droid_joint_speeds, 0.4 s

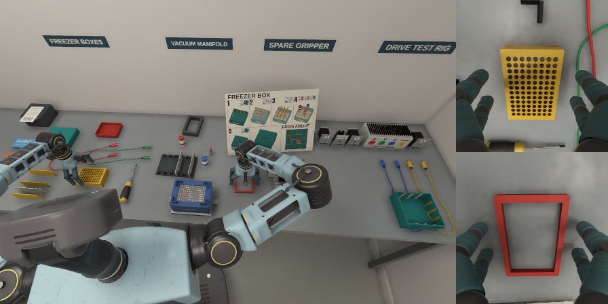R joints -46 107 21 112 -88 62 133, 400 -380 25, 0 0 -100, 21 98 0, 102, tips 19 -59 131, 19 59 131, -19 60 131, -19 -59 131. L joints 102 44 -122 71 -74 71 7, 564 331 65, 0 1 -100, 97 -25 0, 100, tips 19 58 131, 19 -58 131, -19 -58 131, -19 58 131. Torso joints 707. Base. Camera -80 -239 943, 57 -9 -82, -18 -98 -3

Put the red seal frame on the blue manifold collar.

[-0.05, 0.03, 0.00, -0.02, 0.00, -0.05, 0.00, 0.40, 0.000, 0.034, 0.003, 0.000, -0.040, 0.003, 0.000, -0.040, 0.003, 0.000, 0.040, 0.003, 0.00, 0.00, 0.00, 0.00, 0.00, 0.00, 0.00, 0.10, 0.000, 0.000, 0.000, 0.000, 0.000, 0.000, 0.000, 0.000, 0.000, 0.000, 0.000, 0.000, 0.000, 0.000, 0.000, 0.000]
